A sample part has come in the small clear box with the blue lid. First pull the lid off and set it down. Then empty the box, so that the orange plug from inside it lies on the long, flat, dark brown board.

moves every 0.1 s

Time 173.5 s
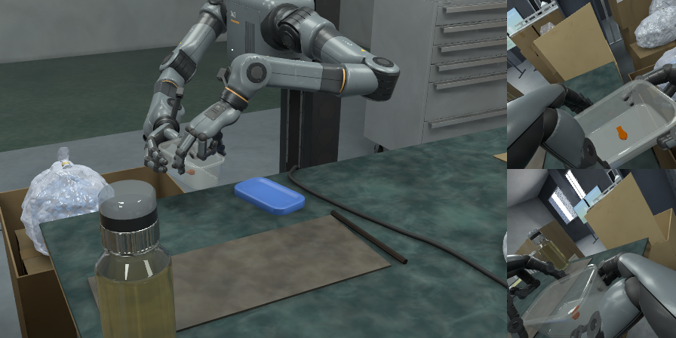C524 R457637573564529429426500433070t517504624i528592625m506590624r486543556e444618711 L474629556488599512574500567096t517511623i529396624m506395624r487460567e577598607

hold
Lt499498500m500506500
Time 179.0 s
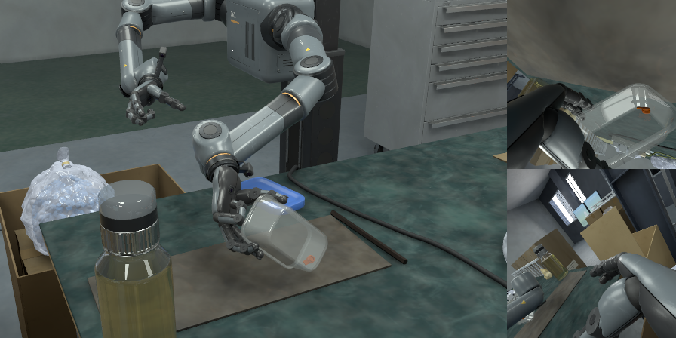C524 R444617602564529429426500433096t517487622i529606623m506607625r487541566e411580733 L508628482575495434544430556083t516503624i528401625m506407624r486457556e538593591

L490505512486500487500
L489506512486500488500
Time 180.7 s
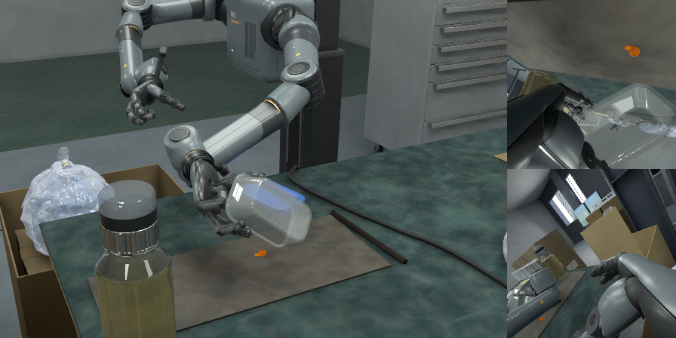C524 R445617602564529429426500433096t517487622i529606623m506607625r487541566e411580733 L500622491580477445529434569083t516503624i528401625m506407624r486457556e530597591

L493487509516485521500
L493489510514483522500
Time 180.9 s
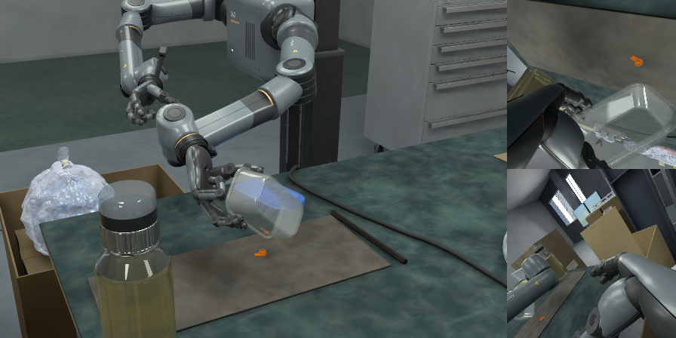C524 R444617602564529429426500433096t517487622i529606623m506607625r487541566e411580733 L499619493589501455533430564083t516503624i528401625m506407624r486457556e525595591

L493490511513483522500
L493492512511483522500
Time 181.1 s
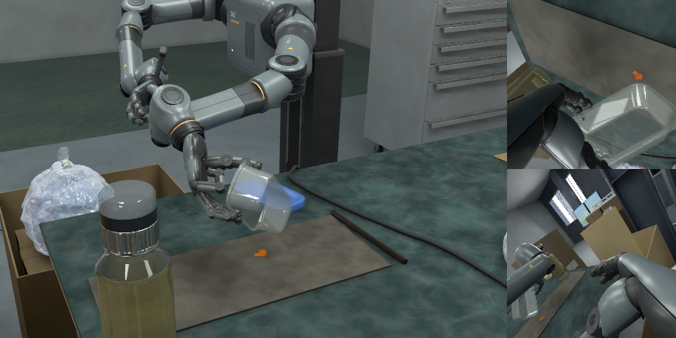C524 R444617602564529429426500433096t517487622i529606623m506607625r487541566e411580733 L498618496592520467537430561083t517503624i528401625m506407624r486457556e519592591

L493492513509482522500
L494492514507481522500
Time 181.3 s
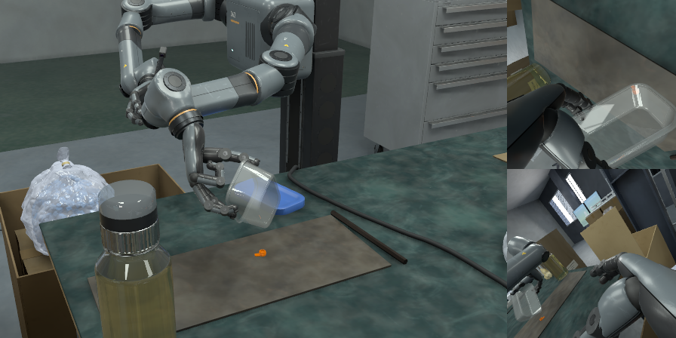C524 R444617602564529429426500433096t517487622i529606623m506607625r487541566e411580733 L496617498592533478539431561083t517503624i528401625m506407624r486457556e515590591

L494493514506481523500
L494495515504481523500
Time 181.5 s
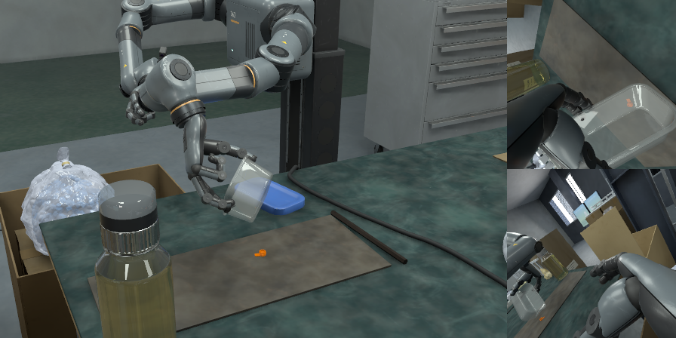C524 R444617602564529429426500433096t517487622i529606623m506607625r487541566e411580733 L494616503585553496543437565083t517503624i528401625m506407624r486457556e513587591

L494497517503480522500
L494500518501479522500
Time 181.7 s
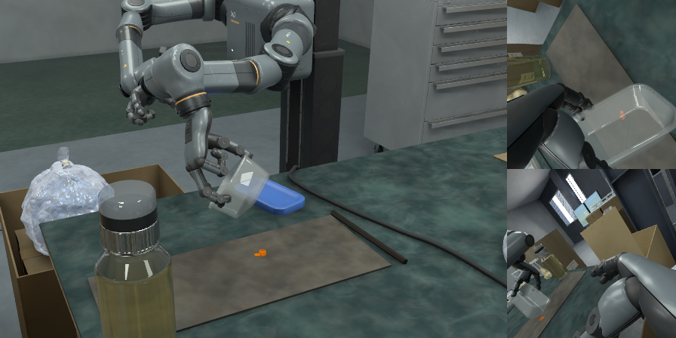C524 R444617602564529429426500433096t517487622i529606623m506607625r487541566e411580733 L493616507575566509543443570083t517503624i528401625m506407624r486457556e515587590

L494503519500479522500
L494505521498479521500
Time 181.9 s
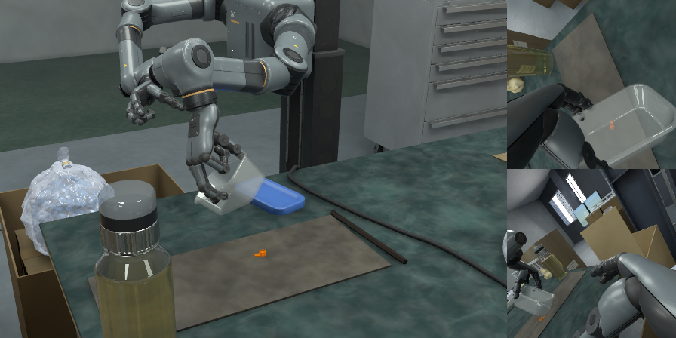C524 R444617602564529429426500433096t517487622i529606623m506607625r487541566e411580733 L490617511560577519540450577083t517503624i528401625m506407624r486457556e521590590

L493507522496478520500
L493510524495477519500
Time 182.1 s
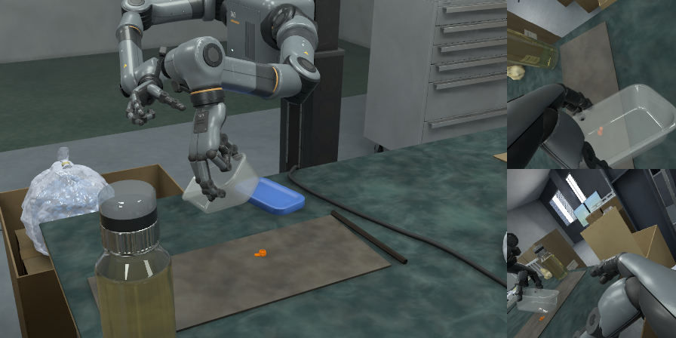C524 R445617602564529429426500433096t517487622i529606623m506607625r487541566e411580733 L488619516545586524534458584083t517503624i528401625m506407624r486457556e528595591

L493512525494477518500e532532510
L493514526492476517500
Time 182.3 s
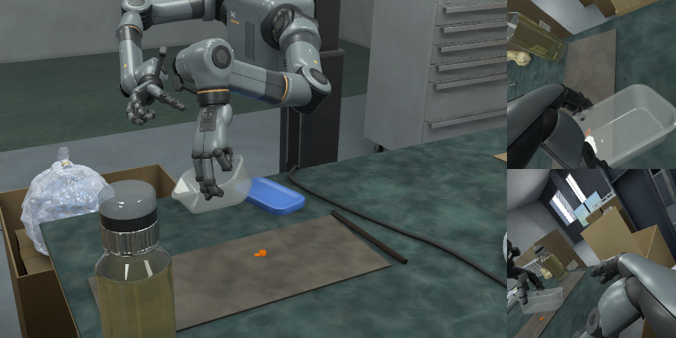C524 R444617602564529429426500433096t517487622i529606623m506607625r487541566e411580733 L486622521528592526524467591083t517503624i528401625m506407624r486457556e535602593

L491515528491476516500
L491516530490476515500
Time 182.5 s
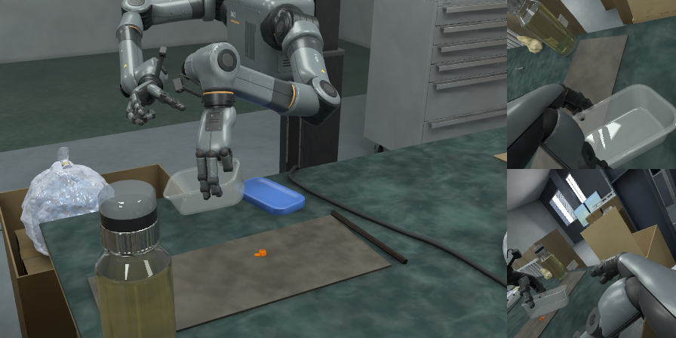C524 R445617602564529429426500433096t517487622i529606623m506607625r487541566e411580733 L484625525516596523514474596083t517503624i528401625m506407624r486457556e540611597

L490517531490475513500
L489518532489474511500
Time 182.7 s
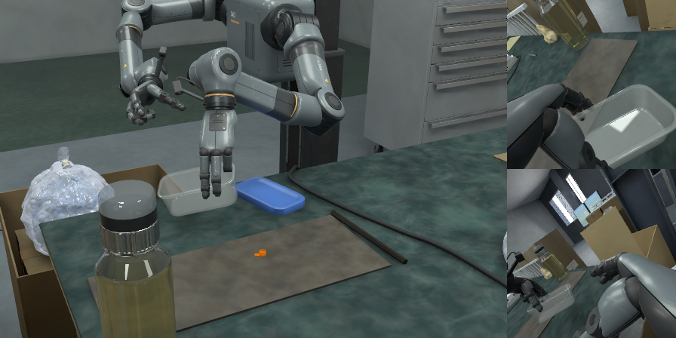C524 R445617602564529429426500433096t517487622i529606623m506607625r487541566e411580733 L481629533499599515495485599083t517503624i528401625m506407624r486457556e544619602

L488519532489475509500
L488519531490476507500
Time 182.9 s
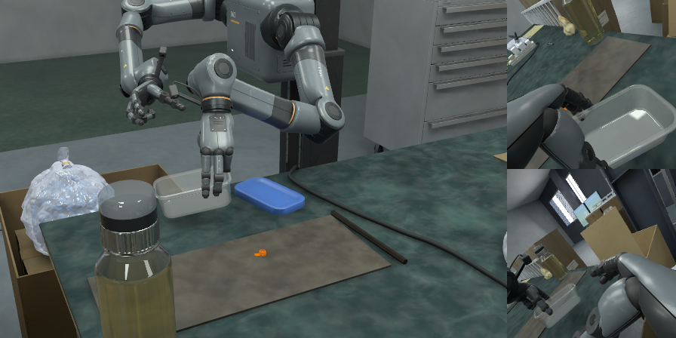C524 R445617602564529429426500433096t517487622i529606623m506607625r487541566e411580733 L479632538491599507481491598083t517503624i528401625m506407624r486457556e545626607

L489519528492479505500
L492519519495486503500
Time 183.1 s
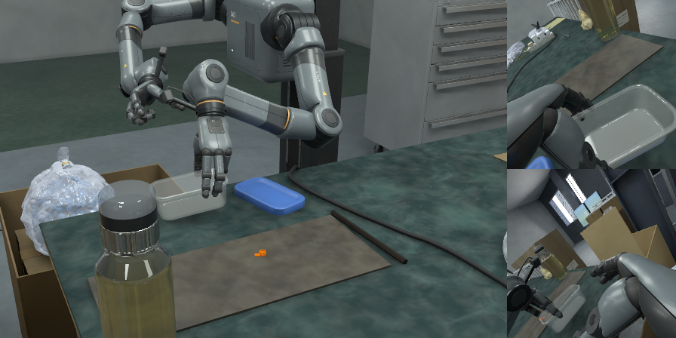C524 R444617602564529429426500433096t517487622i529606623m506607625r487541566e411580733 L476637545485599496461498592083t517503624i528401625m506407624r486457556e544630611

L496517510497492501500i500511503m499514500
L498514504
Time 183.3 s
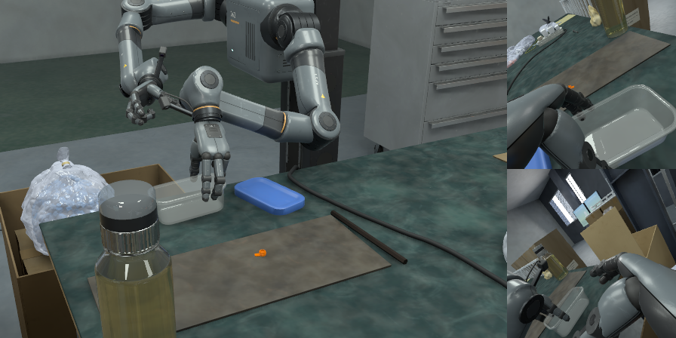C524 R444617603564529429426500433096t517487622i529606623m506607625r487541566e411580733 L475641547485599492455500589083t517503624i528400625m506407624r486457556e543633613

L500510501t501481502i500509502m499511500
L500505500t500494501i500504501m500504500
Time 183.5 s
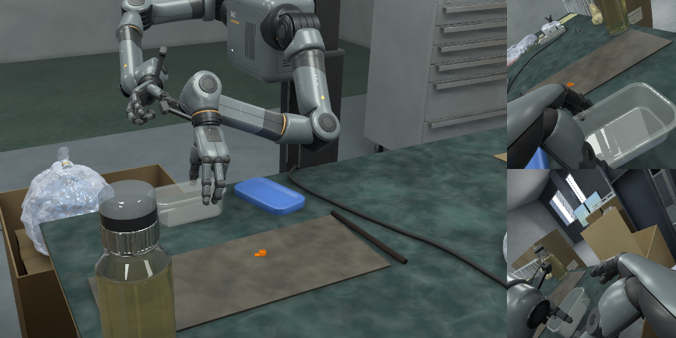C524 R445617602564529429426500433096t517487622i529606623m506607625r487541566e411580733 L475642547485598492454501589084t517503624i529399625m506407625r486457556e543633614

Lt500501500i500501500m500500499
Lt500501500i500499500m500499499
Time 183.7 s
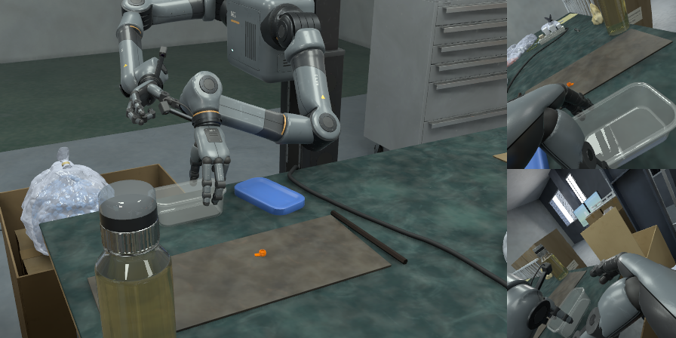C524 R445617603564529429426500433096t517487622i529606623m506607625r487541566e411580733 L475643547484598492454500589085t516504623i529399625m506406625r486457556e543633614

Lt500501501i500499500m500498500
Lt500501501i500499500m500498500
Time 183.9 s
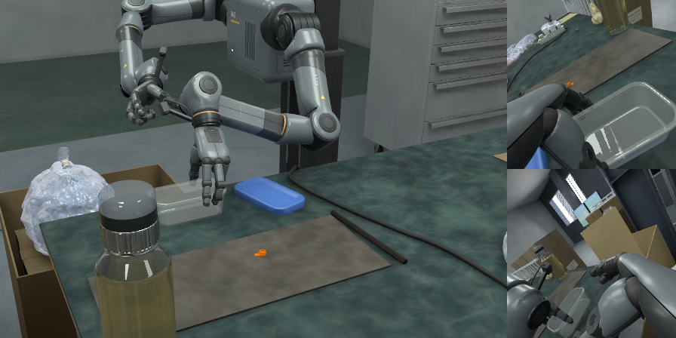C524 R445617602564529429426500433096t517487622i529606623m506607625r487541566e411580733 L475643547485598492455500589088t516506623i529398625m506405624r486457556e543633614

Lt500504499i500498499m500493500r500501502
L500502500t501506498i500498499m500488500r500501505
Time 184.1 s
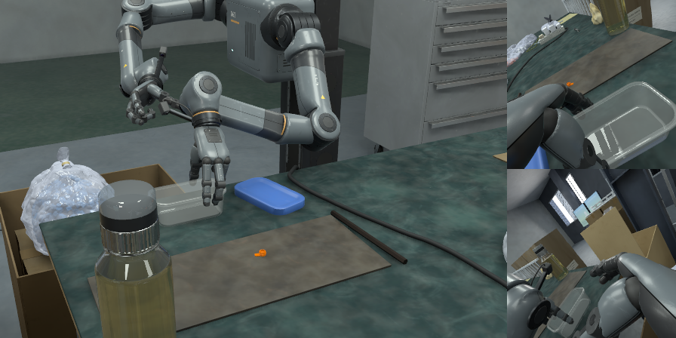C524 R445617603564529429426500433096t517487622i529606623m506607625r487541566e411580733 L475643547485598492455500589092t516508623i529396624m506404625r486457556e543633614

Lt501507498i500497499m500490500r500501505
Lt501504499r500501505
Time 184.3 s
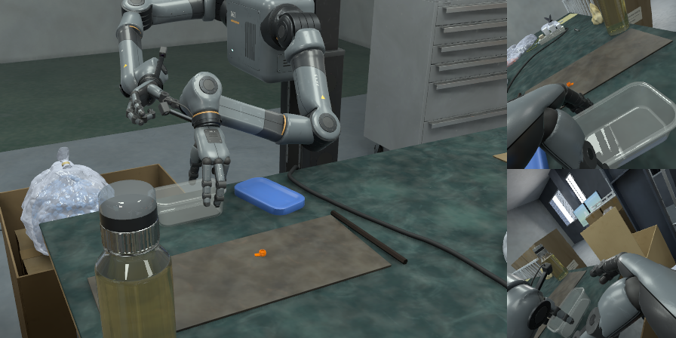C524 R445617602564529429426500433096t517487622i529606623m506607625r487541566e411580733 L475643547485598492455501589096t517513622i529396624m506394625r487458561e543633614

Lt500501500i500497499r500501505
Li500498499r500501504
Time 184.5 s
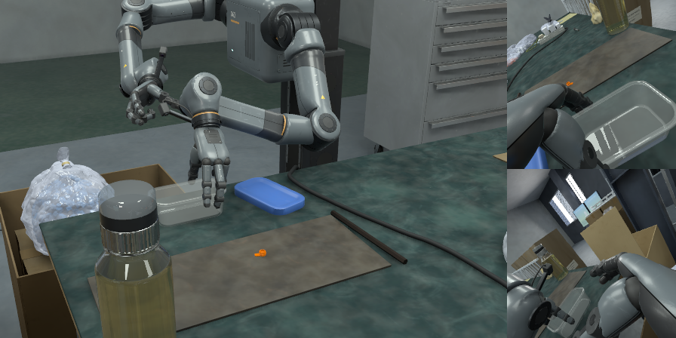C524 R444617602564529429426500433096t517487622i529606623m506607625r487541566e411580733 L475644547485599492455500589096t517514621i529394623m506393625r487458562e544633614

Lt500499500i500501500r500501503
L500499500i500501500r500501502
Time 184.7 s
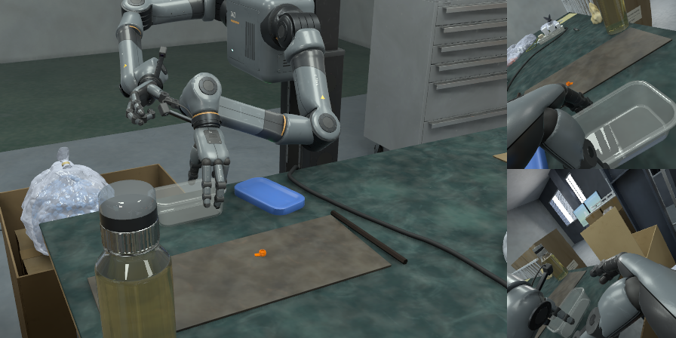C524 R444617602564529429426500433096t517487622i529606623m506607625r487541566e411580733 L475644547485599492455500589096t517514622i529394624m506393625r487459566e543633614

hold
hold
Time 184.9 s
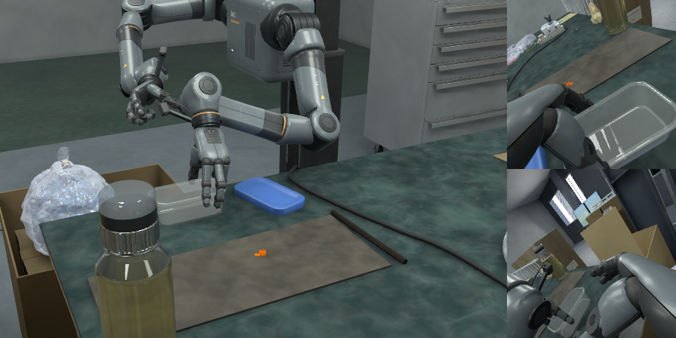C524 R444617602564529429426500433096t517487622i529606623m506607625r487541566e411580733 L475643547485599492455500589096t517514621i529396624m506393625r487460567e543633614

L500495500t500498501i500497499e501497497
L500489500i500496499e500495495
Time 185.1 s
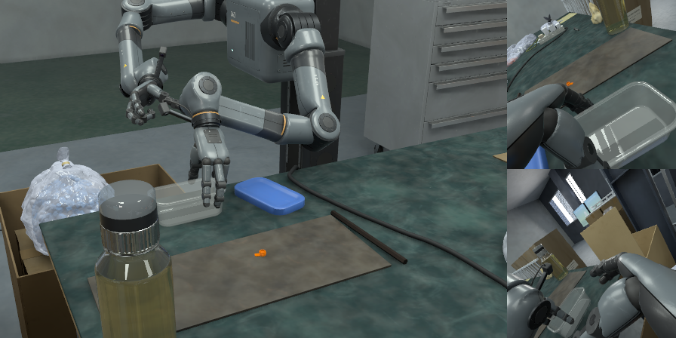C524 R444617602564529429426500433096t517487622i529606623m506607625r487541566e411580733 L475643547485599492455500589096t517514621i529396624m506393625r487460567e544633614

L500478500
L500469500i500499499
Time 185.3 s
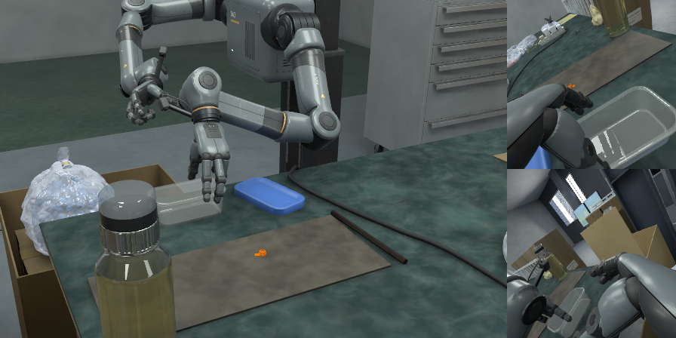C524 R445617602564529429426500433096t517487622i529606623m506607625r487541566e411580733 L475639547485599492455500589096t517512622i529393623m506393625r487460567e543632612

L499467500
L500471500
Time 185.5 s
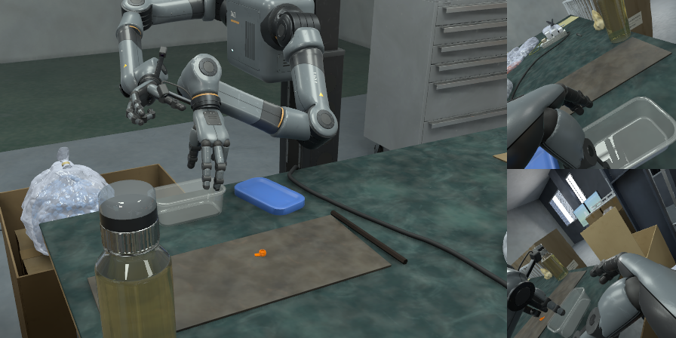C524 R444617602564529429426500433096t517487622i529606623m506607625r487541566e411580733 L475633547485598492455500589096t517512622i529394623m506393625r487460567e541630610

L500473500e502482484
L500472500e521460472
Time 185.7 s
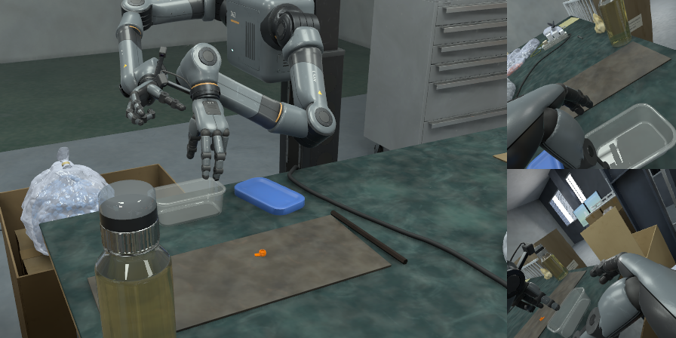C524 R444617602564529429426500433096t517487622i529606623m506607625r487541566e411580733 L474627547485599492455500589096t517512622i529394623m506393625r487460567e540627607

L501472500i500500501e526450470
L501475501e519457479
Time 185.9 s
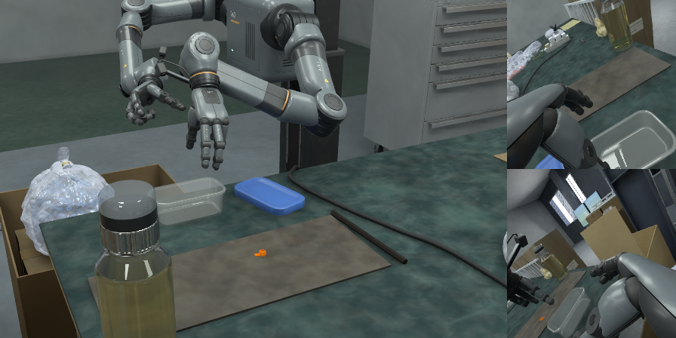C524 R444617602564529429426500433096t517487622i529606623m506607625r487541566e411580733 L474621547485599492455501589096t517512622i529394623m506393625r487460567e546616600

L500485501e509477490
Le503492497
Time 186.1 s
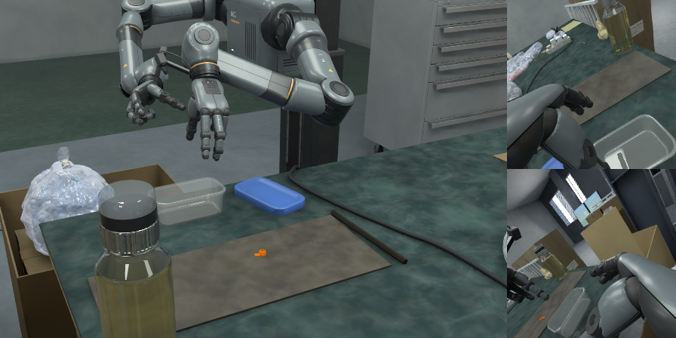C524 R445617603564529429426500433096t517487622i529606623m506607625r487541566e411580733 L475616548485599492455501589096t517512622i529394623m506393625r487460567e548610598

L500500500
R500500500
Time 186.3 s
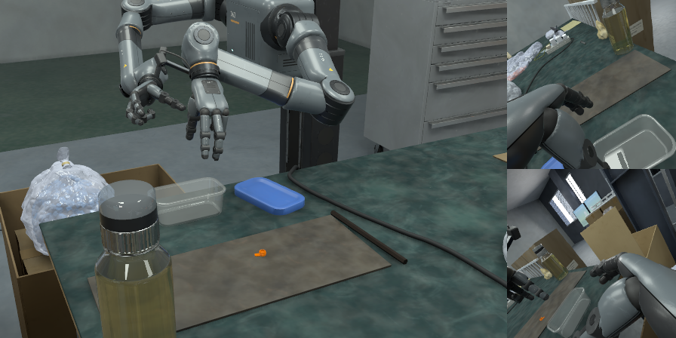C524 R444617602564529429426500433096t517487622i529606623m506607625r487541566e411580733 L475616547485599492455500589096t517512622i529394623m506393625r487460567e549610598

hold
hold
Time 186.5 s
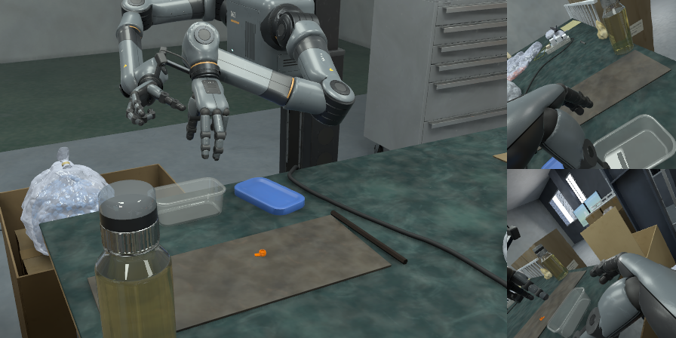C524 R445617603564529429426500433096t517487622i529606623m506607625r487541566e411580733 L475616547485599492455500589096t517512622i529394623m506393625r487460567e549610598

hold
hold
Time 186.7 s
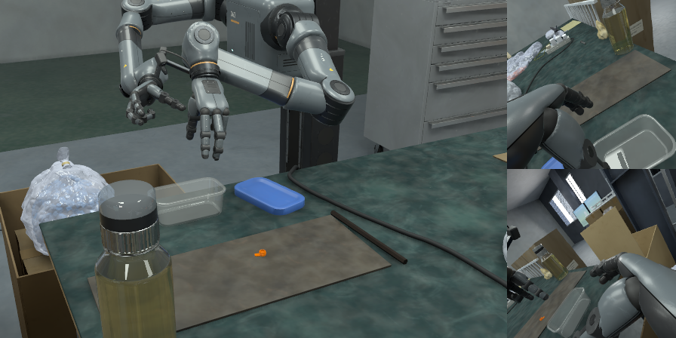C524 R444617603564529429426500433096t517487622i529606623m506607625r487541566e411580733 L475616548485599492455500589096t517512622i529394623m506393625r487460567e549610598

hold
hold
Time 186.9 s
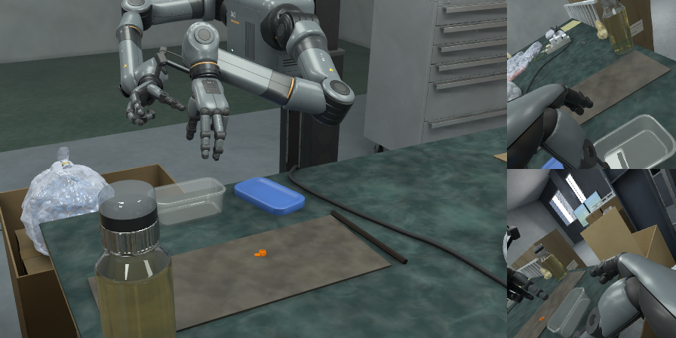C524 R444617603564529429426500433096t517487622i529606623m506607625r487541566e411580733 L475616547485599492455500589096t517512622i529394623m506393625r487460567e549610598

hold
hold
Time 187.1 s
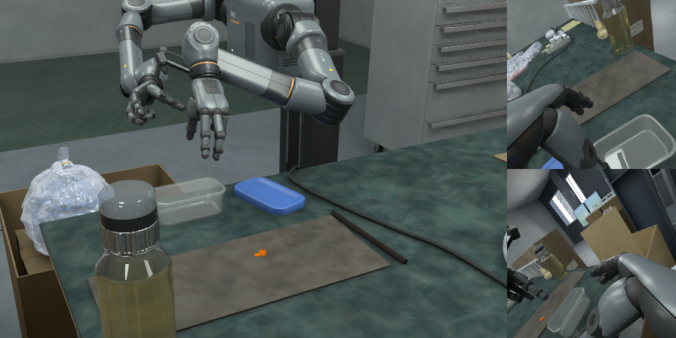C524 R444617603564529429426500433096t517487622i529606623m506607625r487541566e411580733 L475616547485599492455500589096t517512622i529394623m506393625r487460567e549610598

done
